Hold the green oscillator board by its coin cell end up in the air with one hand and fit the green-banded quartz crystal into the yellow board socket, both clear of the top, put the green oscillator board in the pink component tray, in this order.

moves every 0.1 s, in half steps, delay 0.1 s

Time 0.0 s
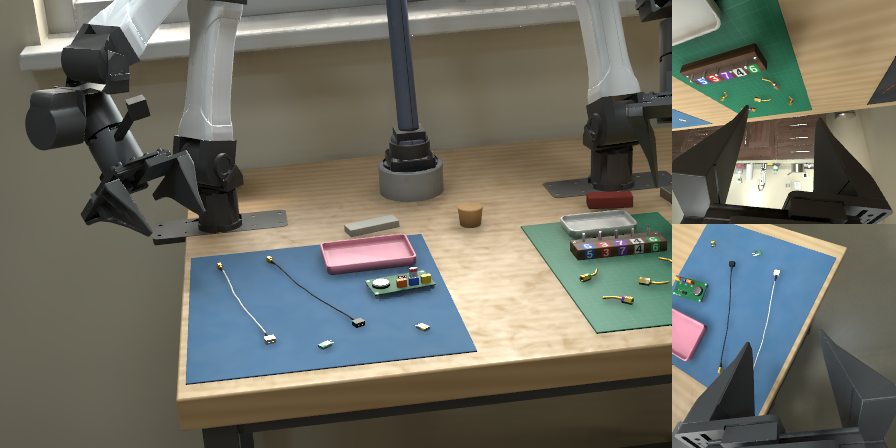C522 R444625558543578455427501431075 L605628580493579439592482466075

hold
R502502498502496502500 L494500500502500500500
R504504496504492506469 L484502499508502499493
R507508489507484512500 L468502498512506499500
R511510483507474520500 L448502496516510499500
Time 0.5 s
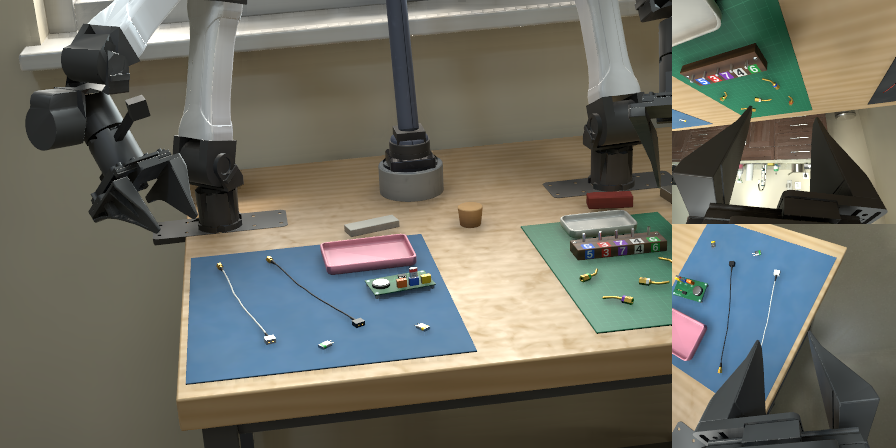C522 R444626558544579457429501430044 L604628580492580440592483464068

R512508475508466527500 L429498493518514499500
R514508473506460532500 L417496490518518499500
R514512471507456536500 L407498491520520499500
R516514473507452538500 L401500491522520496500
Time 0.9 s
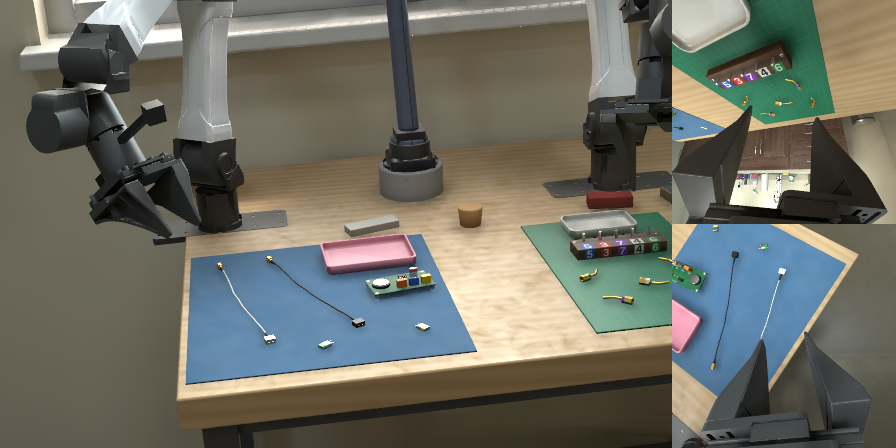C522 R447626554542584465441496420044 L592629578485584448587485453068

R516516473507452538500 L395504493522520494500
R514516475507450538500 L393504494522522494500
R512516477507450538500 L393506494522522492500
R510516477509450537500 L395508491521526488500
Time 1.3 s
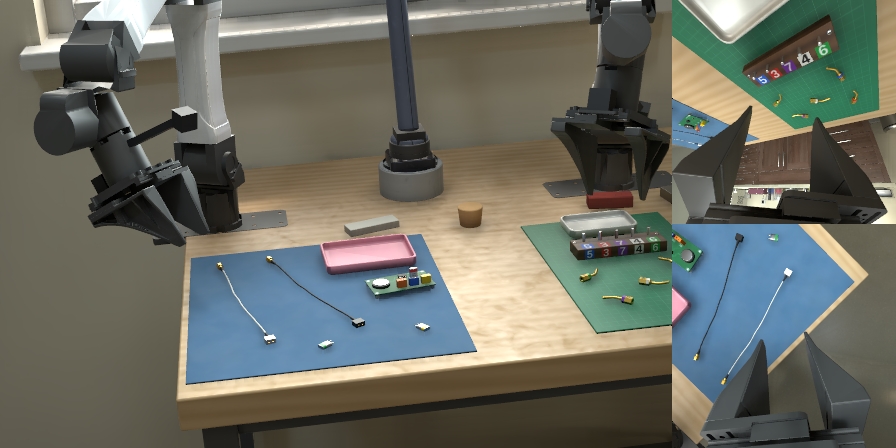C522 R451627549535590474461489409044 L575630576480589458578489439068

R510516477509450537500 L397510489521526486500
R512516477509450537500 L397510489521528486500
R513516479509450537500 L397514491521526486500
R513516479509448535500 L397516493521526484500
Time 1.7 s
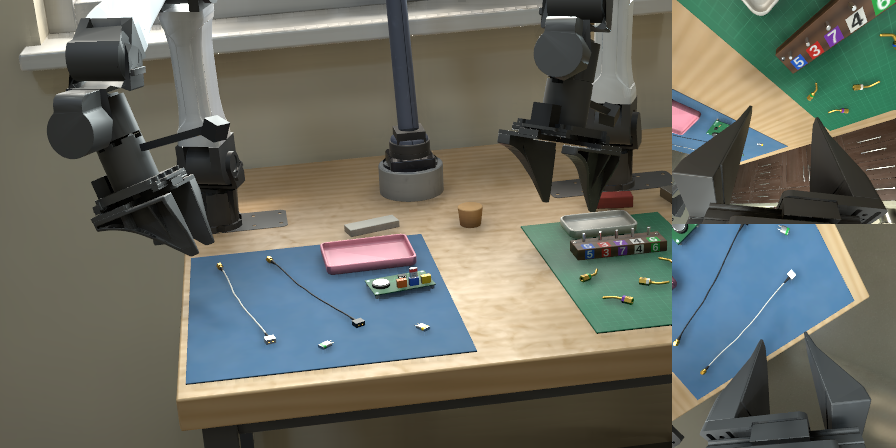C522 R453629544526595482483486402044 L559631573478593469567492426068

R511516479509448535500 L397518495519526485500
R509514479509448535500 L400520497519526483500
R509514481509448535500 L402522499519526483500
R509514481509448535500 L404524499519526481500
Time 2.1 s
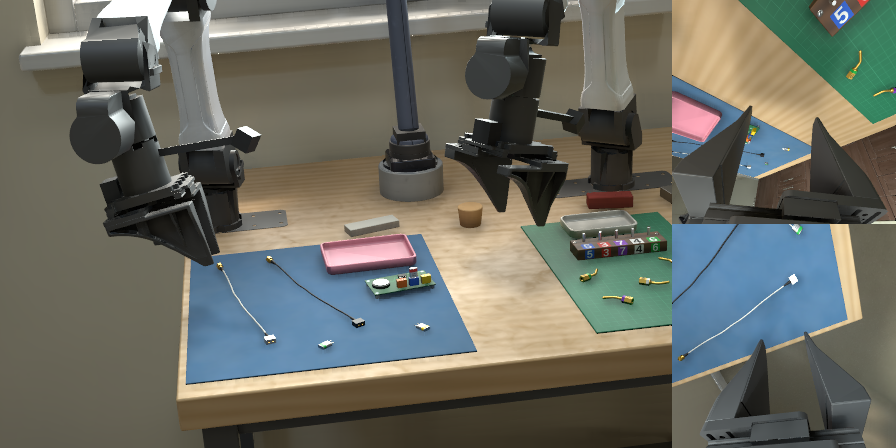C522 R456630540516598488507487401044 L542634571479596479555494417068

R511514481509446535500 L404526499519528479500
R509514479508446533500 L404530499518528477500
R509516479510446533500 L408532501518530477500
R509514479510446533500 L412532502516530475500
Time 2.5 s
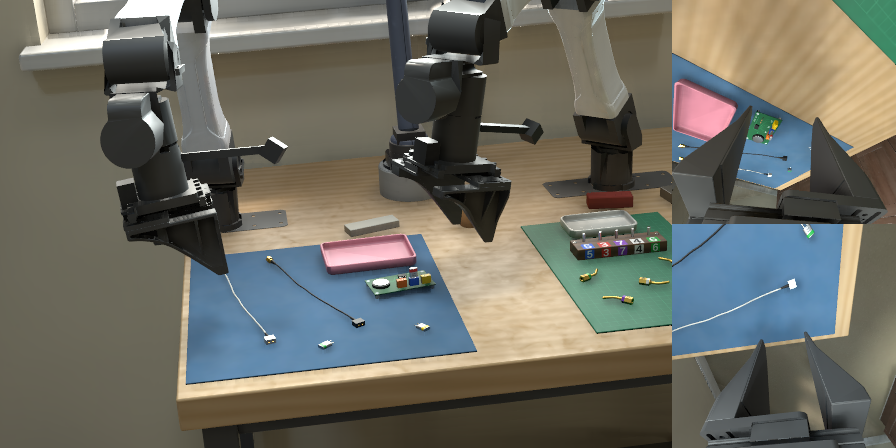C522 R459631535505600491530490405044 L525637569483598488544496410068

R507514481510448533500 L422532506516530475500
R507514481510450533500 L432530507514530475500
R505512488510456529500 L451528510514526475500
R501510492510462525500 L469526510512522477500
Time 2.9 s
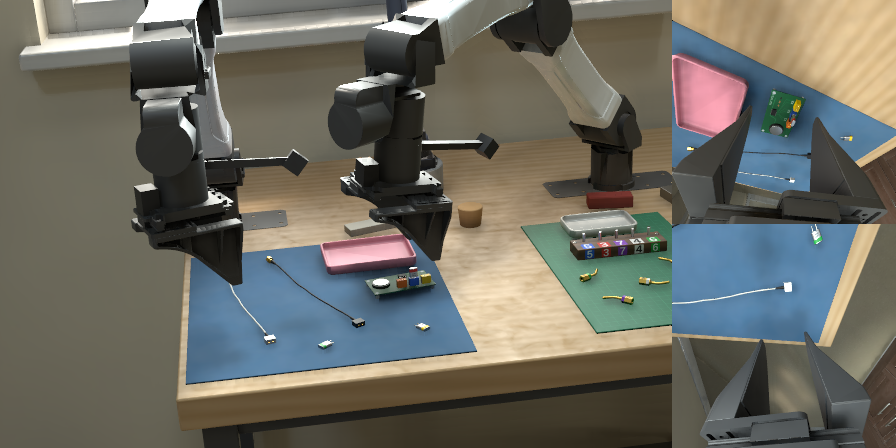C522 R462632531494600493551497414044 L511640567487599493532498405068

R496510496507472520500 L489520513511516479500
hold
hold
hold
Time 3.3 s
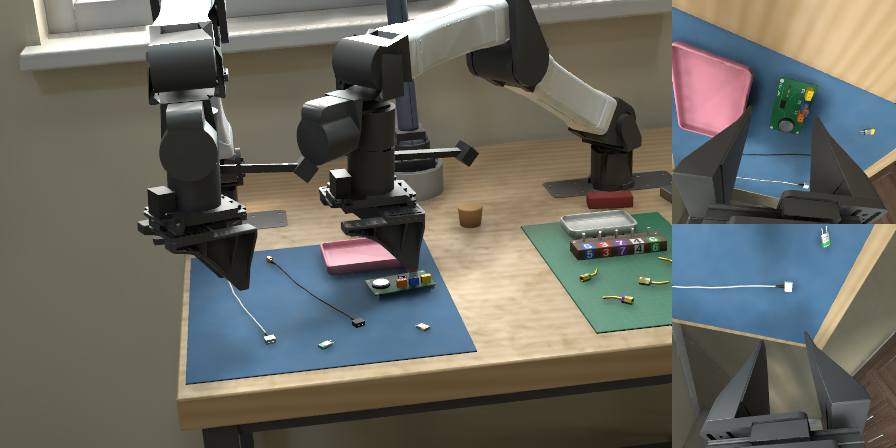C522 R462632530489599493559501419044 L508642568492600497527499404068

R496506498 L508512503
R491514485504496506500 L489520491498504498500
R486522469504498504500 L472530478492504505500
R482536447 L460538471490504507500
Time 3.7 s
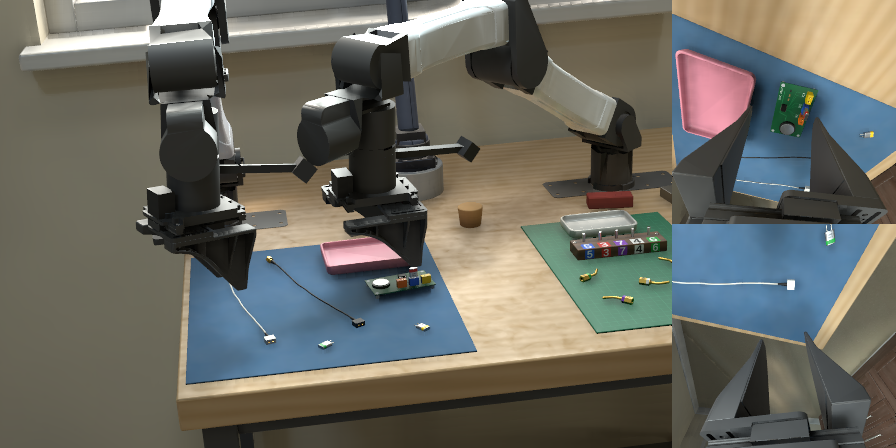C522 R462632529488599494559502420044 L508642568492600497527499404068

R479548433 L452542467489506509500
R479550437 L447532466487506511500
R480542449 L452520471487506511500
R484530471 L464512478489506511500
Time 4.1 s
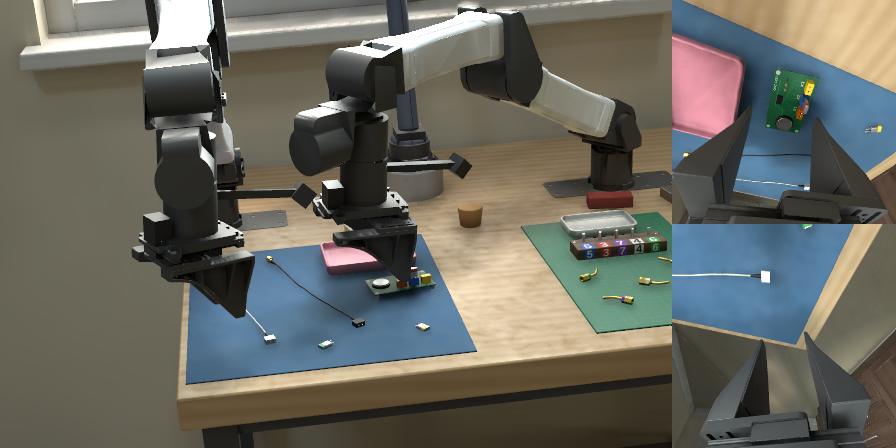C522 R460638520488599493559502420044 L503645564488599493526497404068

L473508482
L481512485
L487516491
L494518494
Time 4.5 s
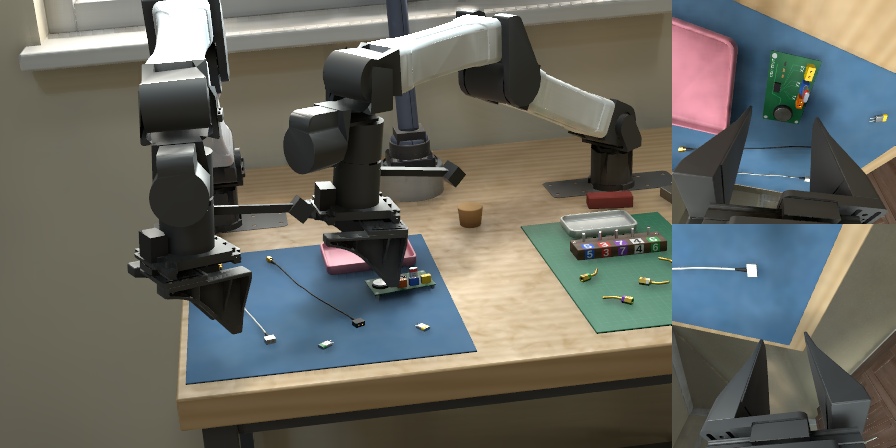C522 R460639518488599494560502420044 L500645562484598490526495404068

hold
hold
hold
L494502498496500502500
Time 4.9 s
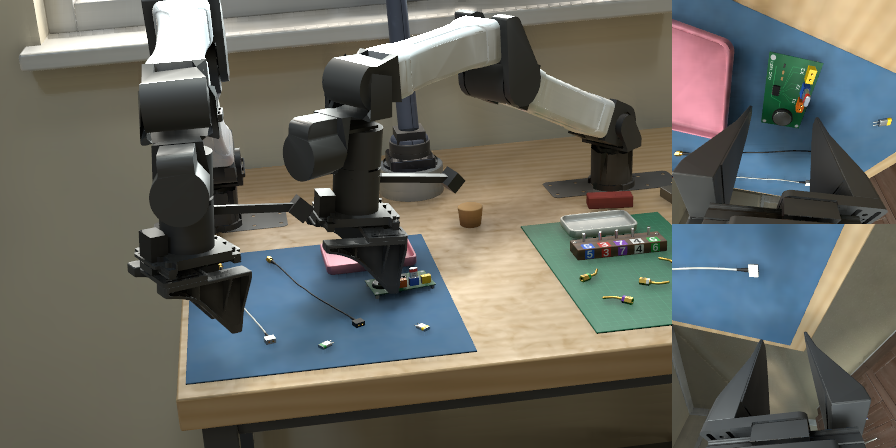C522 R460639518488599494560502420044 L500647562485598491526495403068

L494502498496498502500
L494504500496496502500
L490498499
L486494497
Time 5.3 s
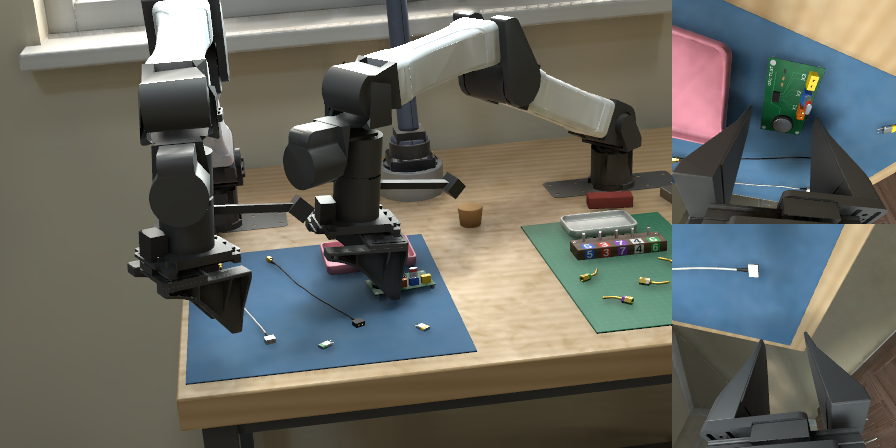C522 R460639518488599494560502420044 L501649563486599491526495404068

L486496495
L486498495494498506500
L486500495
L486500495494498506500
